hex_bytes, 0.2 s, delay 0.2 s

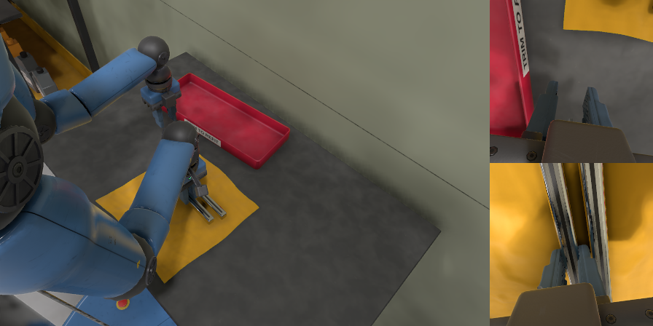R -114 797 522, 0 100 0, 73 0 68, 19. L -196 741 747, 0 100 0, -73 0 -68, 32. Base. Camera 821, 3 78 62, 100 -4 0

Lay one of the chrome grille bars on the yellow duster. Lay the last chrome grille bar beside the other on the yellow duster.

800800800800800800A41800800800800800800A7F800800800
